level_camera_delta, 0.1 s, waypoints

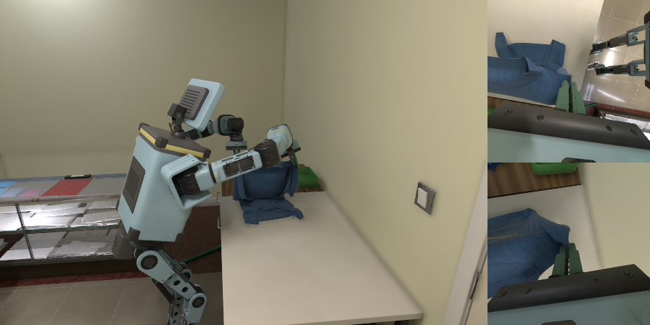R 270 581 1581, 40 88 24, 91 -41 2, 4. L -44 572 1556, 3 97 -23, -100 1 -8, 3. Base. Camera 875, 0 34 94, 100 1 0

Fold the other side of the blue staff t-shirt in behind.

R497446513503503496499 L497447514497499501498 B500500500
